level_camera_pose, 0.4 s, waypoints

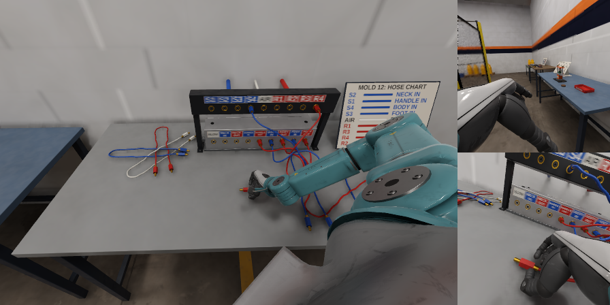R 82 617 465, -39 91 11, 8 -8 99, 14, tips 17 26 106, 17 68 108, 6 43 74. L -588 385 -141, -30 70 65, 95 25 16, 72, tips 15 12 123, 16 -106 124, 6 -44 74. Base. Head -42 42. Camera 1449, 0 67 74, 100 0 0
R520654366461591511508492599014t500500500i500500500m500500500 L353596215470570565595525516072t500500500i500500500m500500500 B500500500 E500500

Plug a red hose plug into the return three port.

R519657366462592511509492599015
